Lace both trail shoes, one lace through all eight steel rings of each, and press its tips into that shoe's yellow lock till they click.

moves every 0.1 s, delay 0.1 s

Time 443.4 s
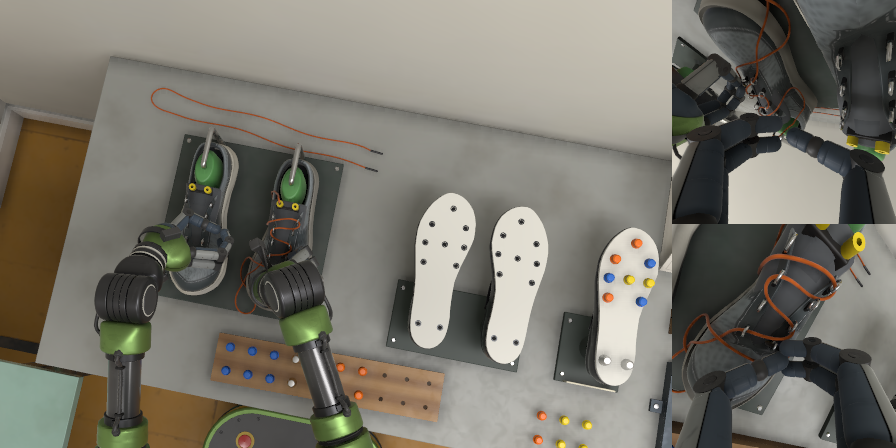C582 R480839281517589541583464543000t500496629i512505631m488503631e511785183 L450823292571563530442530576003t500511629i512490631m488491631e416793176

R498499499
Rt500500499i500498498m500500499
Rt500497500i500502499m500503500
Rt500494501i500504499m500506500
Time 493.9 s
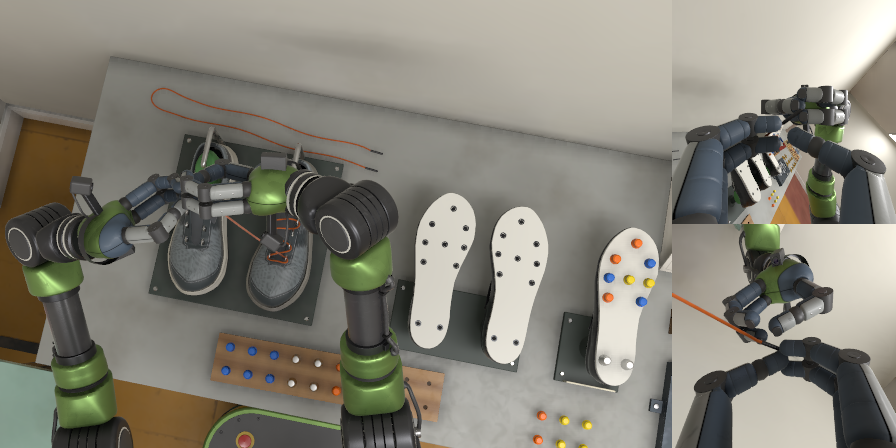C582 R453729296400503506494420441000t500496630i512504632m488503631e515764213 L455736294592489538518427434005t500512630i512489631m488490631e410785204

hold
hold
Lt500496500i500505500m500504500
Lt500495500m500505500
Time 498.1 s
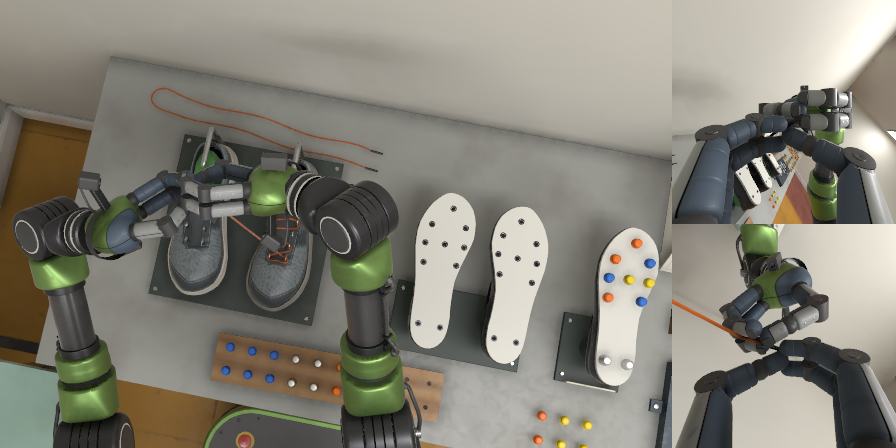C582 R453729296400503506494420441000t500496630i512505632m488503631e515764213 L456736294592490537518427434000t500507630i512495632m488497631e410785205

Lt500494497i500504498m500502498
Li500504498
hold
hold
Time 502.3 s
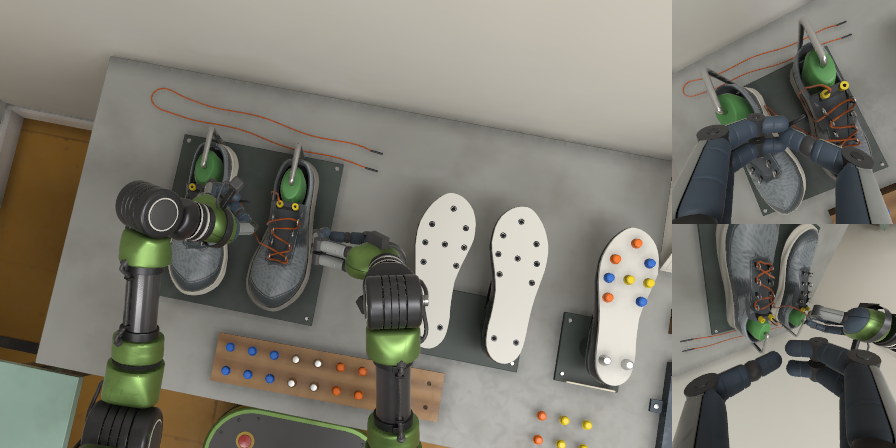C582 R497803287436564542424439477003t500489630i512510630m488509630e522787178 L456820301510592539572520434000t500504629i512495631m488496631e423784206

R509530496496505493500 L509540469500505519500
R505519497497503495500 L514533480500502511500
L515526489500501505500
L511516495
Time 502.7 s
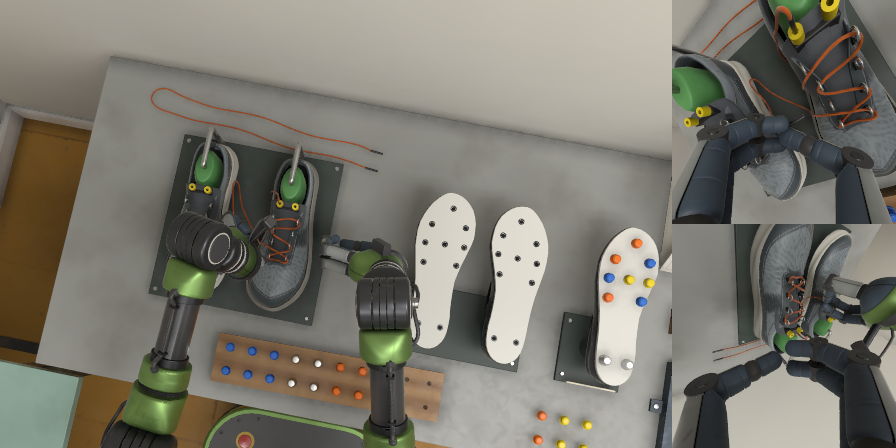C582 R500813286444571542418445484003t500489630i512510630m488509630e521788177 L459834291492592538563535430000t500504629i512495631m488496631e426786200

R500500499
hold
L501499499
hold
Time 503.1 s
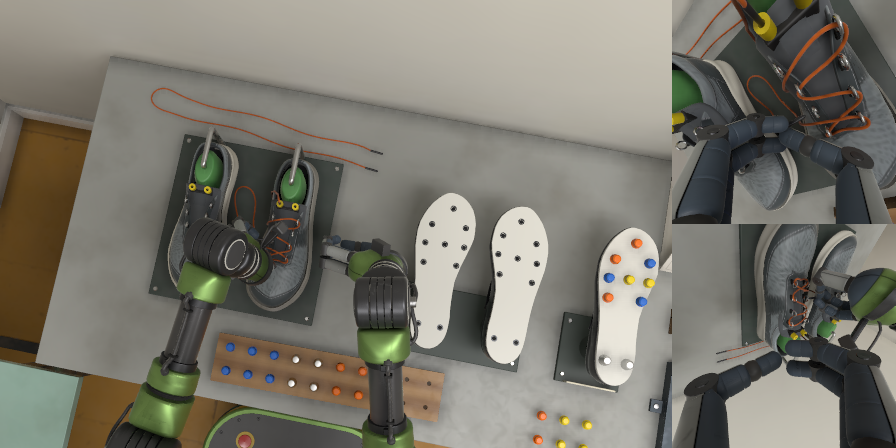C582 R500814286444572542418445484003t500489630i512510630m488509630e521788177 L461837290492592539562535430000t500504629i512495631m488496631e427786200

hold
hold
L500500499503502498500
L501499498505504496500
L503499497
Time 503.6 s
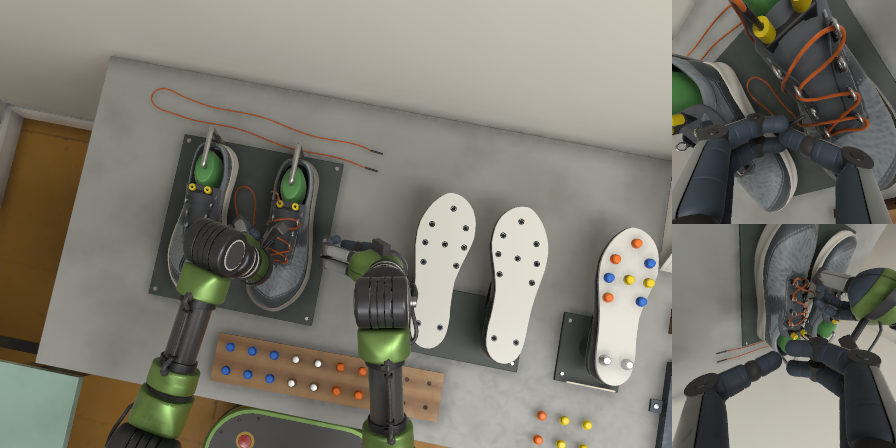C582 R500814286444572542418445484003t500489630i512510630m488509630e521788177 L462837291494591541562536430000t500504629i512495631m488496631e426787198

L505499497
L507499498
L507500498
L505499499
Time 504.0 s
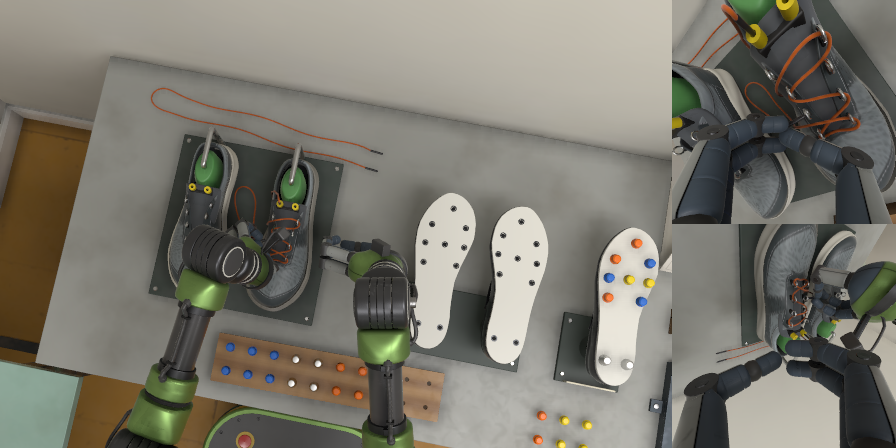C582 R500814286444572542418445484003t500489630i512510630m488509630e521788177 L464837290496590543561536429000t500504629i512495631m488496631e426787197

hold
hold
hold
hold
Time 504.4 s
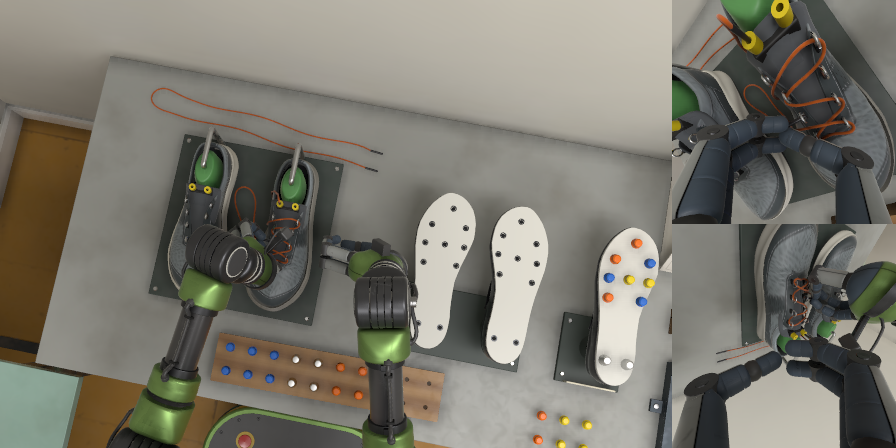C582 R500814286444572542418445484003t500489630i512510630m488509630e521788177 L464836290496590543561536429000t500504629i512495631m488496631e426787197

hold
hold
L499499499
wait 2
L502500499499500494500
L504501498498501488500
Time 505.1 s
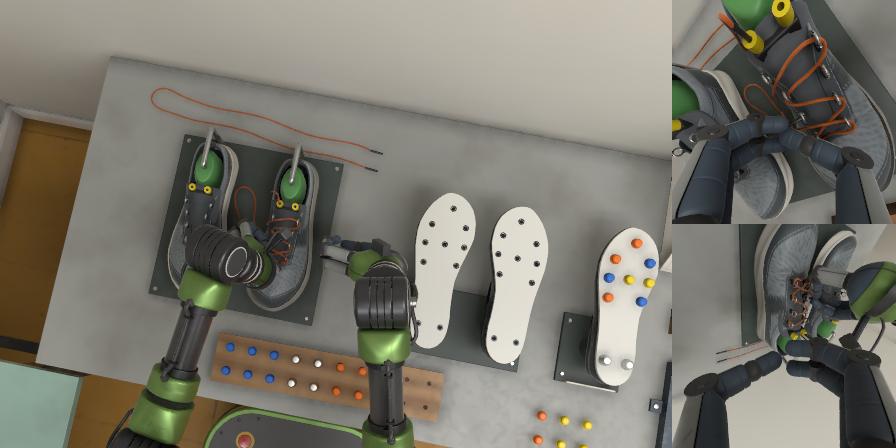C582 R500814286444572542418445484003t500489630i512510630m488509630e521788177 L464836290496590543561536429000t500504629i512495632m488496631e426787197

L505502498497501483500
L505502498497501481500
L506501498497501480500
L506500498498500480500
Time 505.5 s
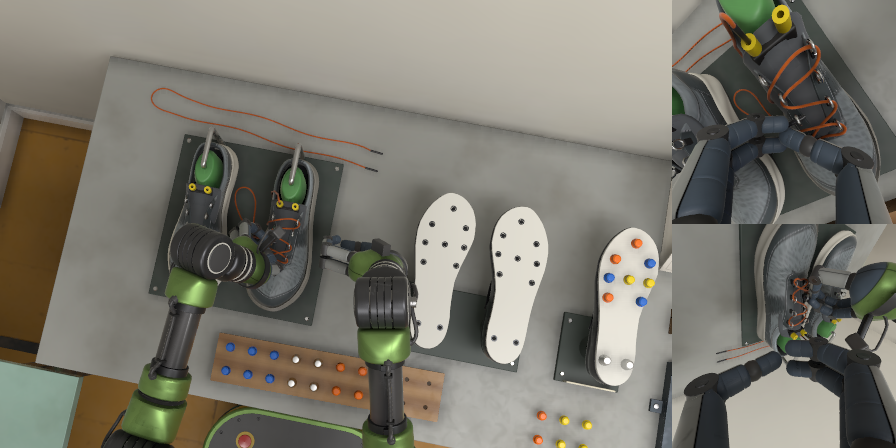C582 R500814286444572542418445484003t500489630i512510630m488509630e521788177 L466837290514591540566521428000t500504629i512495632m488496631e423788197

L504499498499500486500
Lm500503498
Lt500500499i500501498m500501499
Lt500504500i500498499m500497500
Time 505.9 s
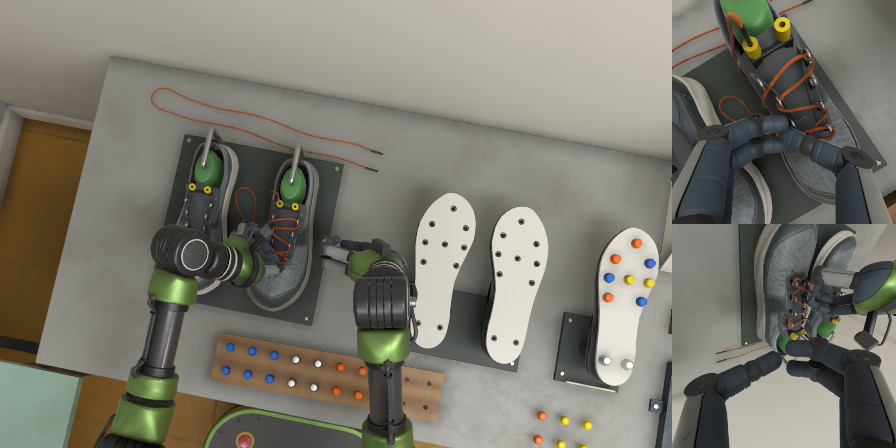C582 R500814286444572542418445484003t500489630i512510630m488509630e521788177 L468837289528588539568510428000t500504629i512495632m488496631e422788196

Lt500506500i500495499m500494500
Lt500507501
Lt500507502
Lt500506502
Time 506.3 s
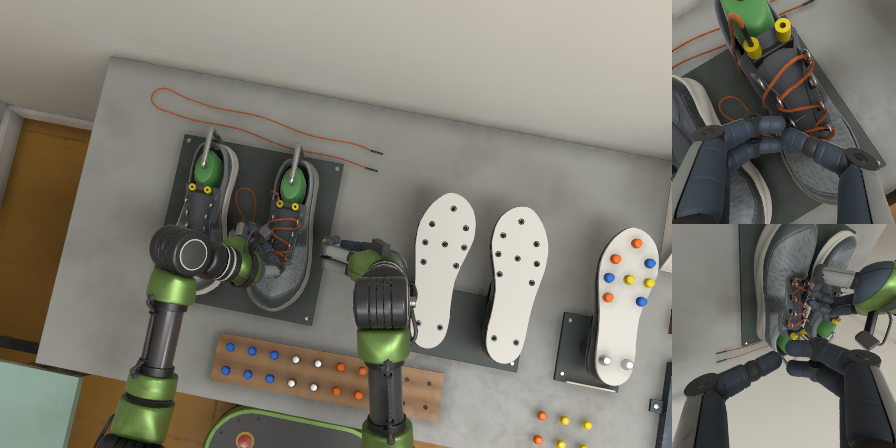C582 R500814286444572542418445484003t500489630i512510630m488509630e521788177 L468837289528588539568510428000t500507628i512491630m488492630e421788196

L502499499500500500500t500506502
Lt500505503
Lt500505503
L501499499
L499492496501500500500t500504503
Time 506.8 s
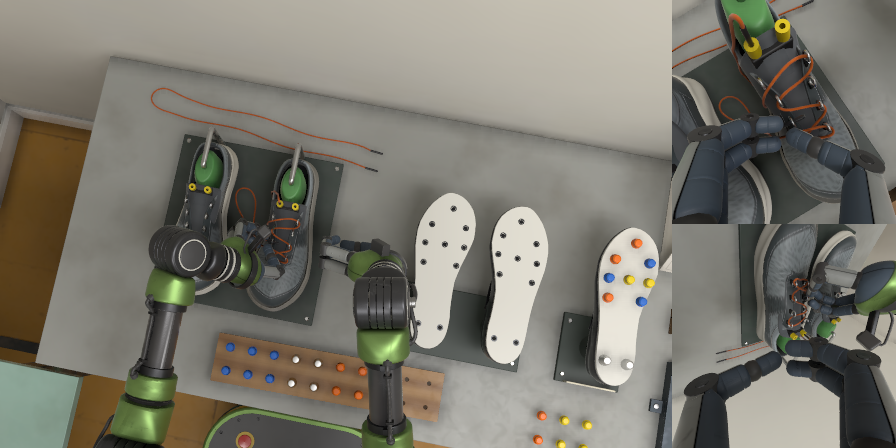C582 R500814286444572542418445484003t500489630i512510630m488509630e521788177 L468837289529588539568510427004t500511629i512490631m488491631e421788196

L496485493504502501500
L497483491516508504500
L497487491529516508500t500499500
L500493492539523511500t500497499
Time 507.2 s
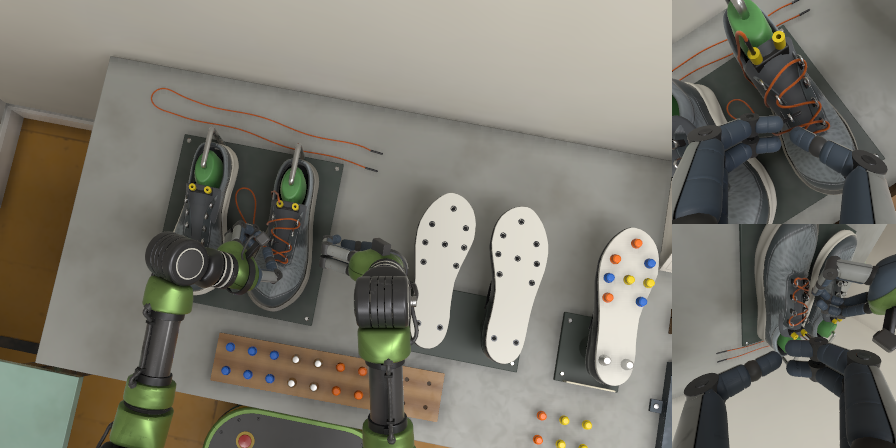C582 R500814286444572542418445484003t500489630i512510630m488509630e521788177 L467833287529582549561524425006t500514631i512490631m488491631e420790189

L501497495541526514500t500497498
L502499497540529517500
L502500498538530520500
L502500498536531522500t500499500
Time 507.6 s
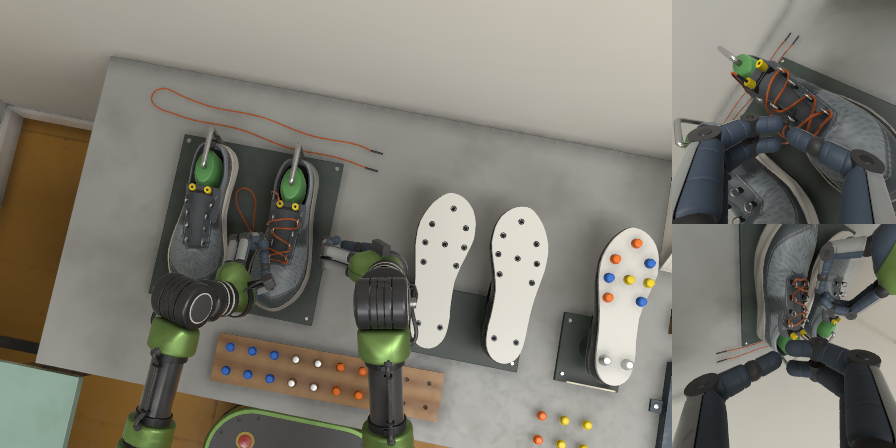C582 R500814286444572542418445484003t500489630i512510630m488509630e521788177 L467831287536559573528567432004t500511629i512490631m488490631e418793176

L501500498535532524500
L501500498533532526500
L501499499531533527500
L502499499529533529500
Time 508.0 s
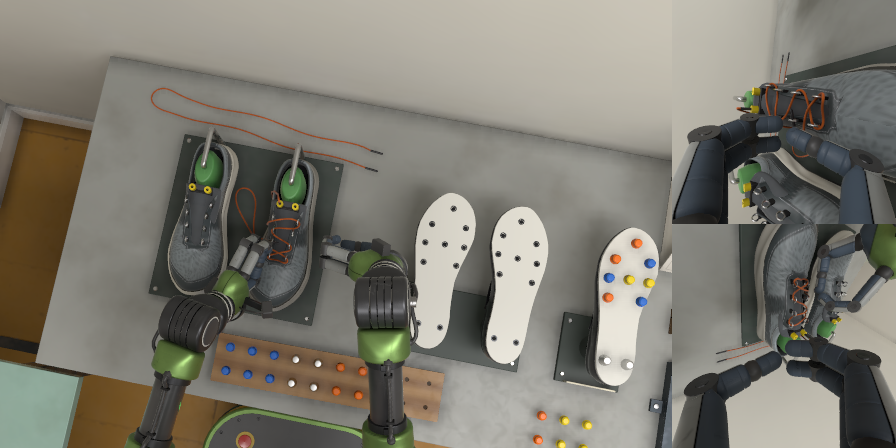C582 R500814286444572542418445484003t500489630i512510630m488509630e521788177 L468831287550542576482591462003t500511630i512490631m488490631e416794169

L501499500528532530500
L502499500526532532500
L502498500525531533500
L502497500524531534500
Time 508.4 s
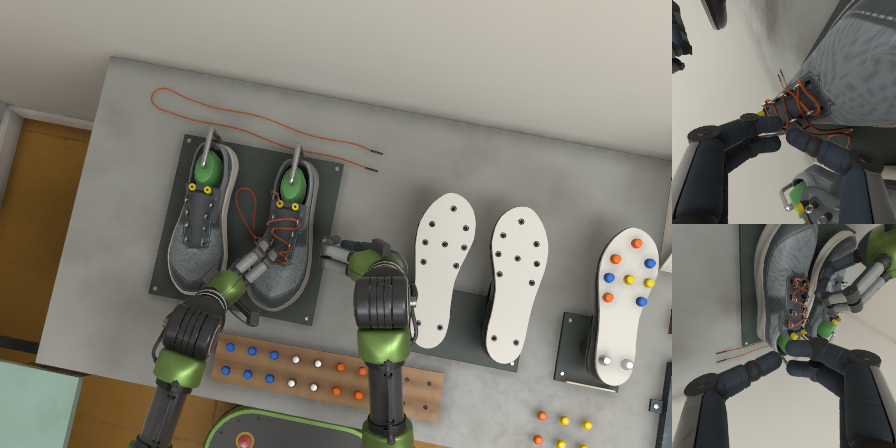C582 R500814286444572542418445484003t500489630i512510630m488509630e521788177 L469831287562541567442581505003t500511630i512490631m488490631e416794167

L502497500524531535500
L502497500523531536500
L502497500522530537500
L503497500522529538500
